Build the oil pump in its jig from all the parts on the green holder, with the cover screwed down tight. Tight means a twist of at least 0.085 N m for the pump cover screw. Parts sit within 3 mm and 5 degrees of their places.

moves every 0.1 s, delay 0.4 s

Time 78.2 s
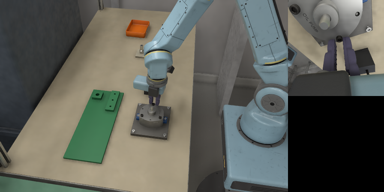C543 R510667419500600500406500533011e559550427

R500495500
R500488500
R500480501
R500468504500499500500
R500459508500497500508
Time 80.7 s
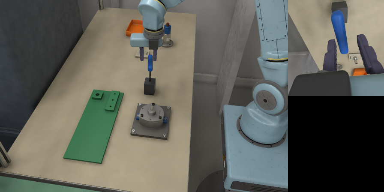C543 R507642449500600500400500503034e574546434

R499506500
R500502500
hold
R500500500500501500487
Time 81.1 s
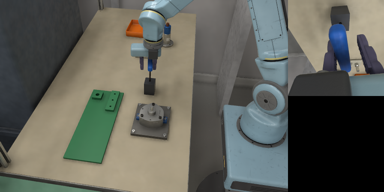C543 R507651449500600500400500503034e570549437

hold
hold
hold
R499500500500499500479
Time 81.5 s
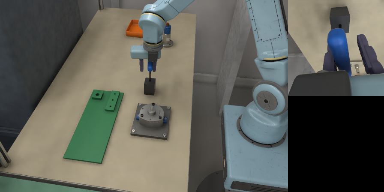C543 R507653449500600500400500502034e569549438

hold
hold
hold
hold
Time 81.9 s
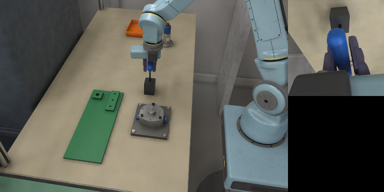C543 R507653449500600500400500503021e569549438

hold
R500491500
R500480500
R500472499
R500469497
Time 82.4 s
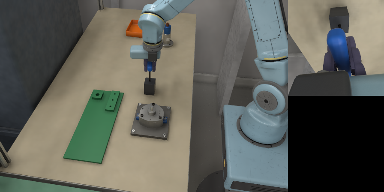C543 R507653449500600500400500502017e569549438

R501471486500501500500
R502476472500502500500
R503485457499503500500
R503494449499504500500
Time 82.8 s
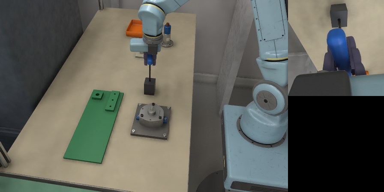C543 R507644449500600500400500502017e573547435

R503503450499504500500
R503509457499503500500
R502512472
R501512485
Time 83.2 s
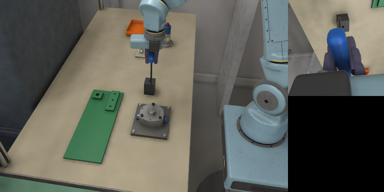C543 R508635435500600500400500506017e578543426

R500508494
hold
hold
hold
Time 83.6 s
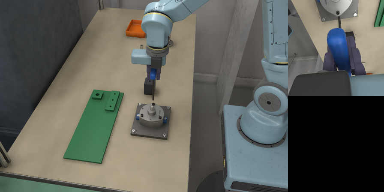C543 R509639419500600499400500509017e578542420

R500501500
hold
R500501500
R500502500
R500504500
R500504500
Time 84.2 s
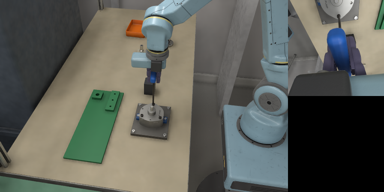C543 R509640418500600498400500509017e577542420

R500503500
hold
hold
R500502499500508500500
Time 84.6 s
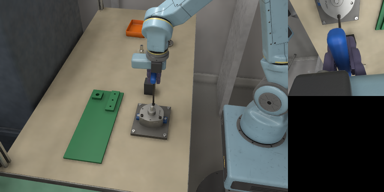C543 R509641418500600499400500509017e576542421

R500502499500515500500
R499502499500518500500
R499502499500518500500
R499502498500518500500
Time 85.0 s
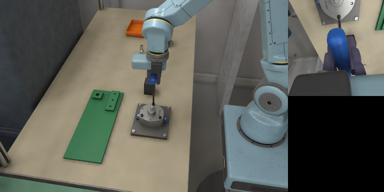C543 R510642418500600499401500511017e576542421

R499502498500518500500
R500500500500495500500
R500500501
hold
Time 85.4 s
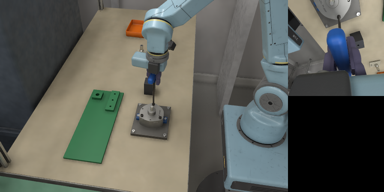C543 R509642418500600499406500535017e576542420

hold
hold
R500500501500496500500
R500498500500493500500
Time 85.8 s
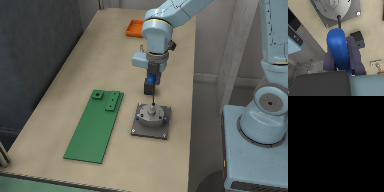C543 R509642418500600499406500534017e576542419

R501492498
R502485494500500501500
R506483482500505501500
R509486471500509500500
R510496467501510499500
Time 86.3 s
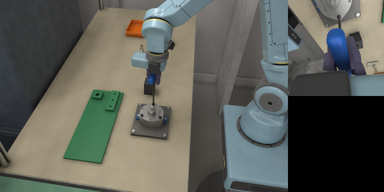C543 R509641418500600499404501528017e576542420

R509507470500509499500
R506514481500506500500
R503513491
R501508498
